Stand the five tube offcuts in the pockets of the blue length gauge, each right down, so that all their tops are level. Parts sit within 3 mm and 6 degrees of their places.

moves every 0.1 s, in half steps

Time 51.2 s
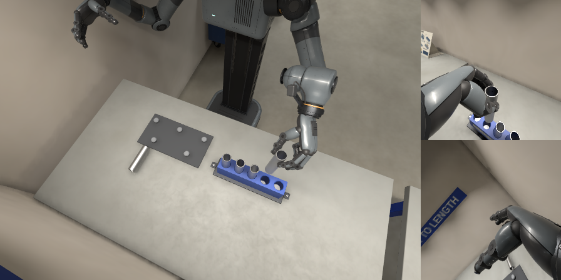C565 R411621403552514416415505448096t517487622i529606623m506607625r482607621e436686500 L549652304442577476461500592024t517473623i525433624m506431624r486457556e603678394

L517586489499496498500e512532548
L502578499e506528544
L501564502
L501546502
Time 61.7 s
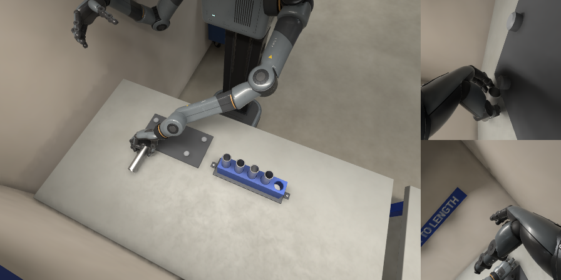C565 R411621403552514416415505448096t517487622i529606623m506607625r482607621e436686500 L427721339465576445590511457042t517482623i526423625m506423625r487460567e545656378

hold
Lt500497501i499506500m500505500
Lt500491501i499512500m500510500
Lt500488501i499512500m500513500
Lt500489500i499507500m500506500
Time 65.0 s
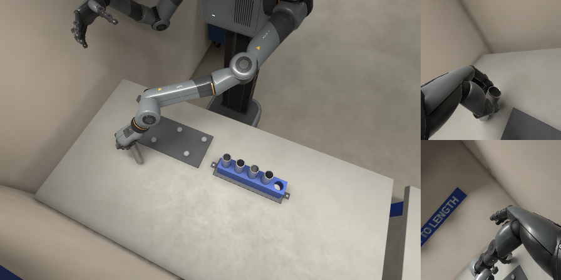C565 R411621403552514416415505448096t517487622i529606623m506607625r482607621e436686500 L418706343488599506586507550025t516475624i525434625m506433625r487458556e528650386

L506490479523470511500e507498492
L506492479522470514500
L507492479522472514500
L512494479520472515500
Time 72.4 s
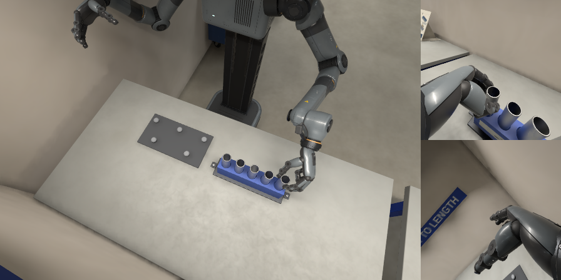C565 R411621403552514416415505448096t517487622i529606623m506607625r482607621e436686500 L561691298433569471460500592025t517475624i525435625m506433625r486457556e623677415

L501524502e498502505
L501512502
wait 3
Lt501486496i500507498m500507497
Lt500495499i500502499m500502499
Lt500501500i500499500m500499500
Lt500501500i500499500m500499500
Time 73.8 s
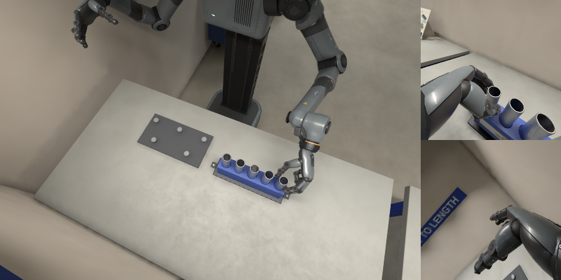C565 R411621403552514416415505448096t517487622i529606623m506607625r482607621e436686501 L561693298433569471460500592037t517481624i526427625m506426625r487458558e623678416

Lr500502507
Lt500499500r500501505
Lr500500503
hold
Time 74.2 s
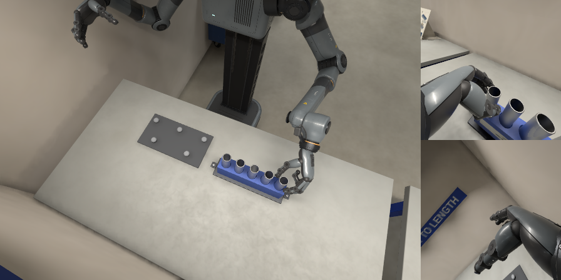C565 R411621403552514416415505448096t517487622i529606623m506607625r482607621e436686501 L561693298433569471460500592038t517481624i526426625m506426625r487460566e623678416

Lr500500501
hold
L503496501t500502500i500498500m500498500
L509482505
L517462507t500502500i500498500
L526442512t500504500i500496500m500497500
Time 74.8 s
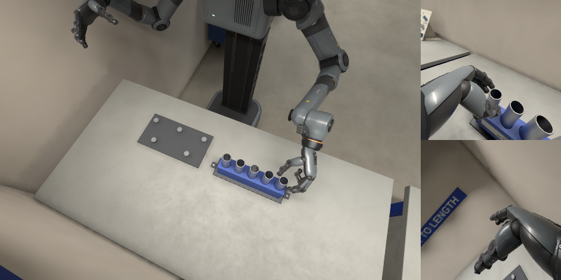C565 R411621403552514416415505448096t517487622i529606623m506607625r482607621e436686501 L563689299433569471460500592041t517482624i526424625m506424625r487460566e625676416

L529428515t500502500i500498500m500498500
L531418514t500506500i501495500m500495500
L528414513e532460498
L523426511e528464498
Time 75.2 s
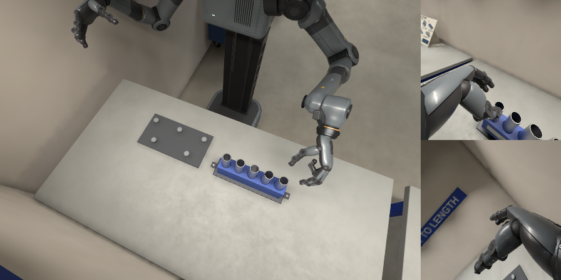C565 R411621403552514416415505448096t517487622i529606623m506607625r482607621e436686501 L569673302433569471460500592051t517487624i527419625m506419625r487460566e631669416

L517442507e518474496
L509466505
L503490501
hold
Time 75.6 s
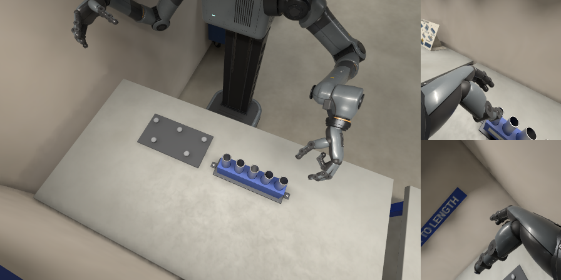C565 R411621403552514416415505448096t517487622i529606623m506607625r482607621e436686500 L572665303433569471460499592053t517489624i527419625m506418625r487460566e633665416

hold
hold
hold
hold
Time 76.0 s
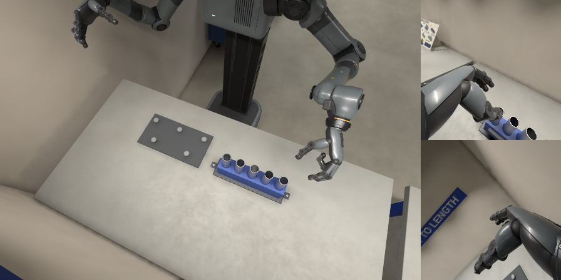C565 R411621403552514416415505448096t517487622i529606623m506607625r482607621e436686500 L572665303433569471460499592053t517489624i527419625m506418625r487460566e633665416

hold
hold
hold
hold
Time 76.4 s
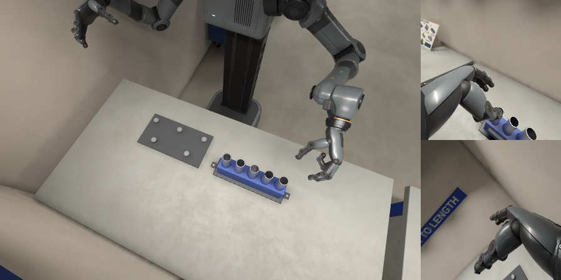C565 R411621403552514416415505448096t517487622i529606623m506607625r482607621e436686500 L572665303433569471460499592053t517489624i527419625m506418625r487460566e633665416

done
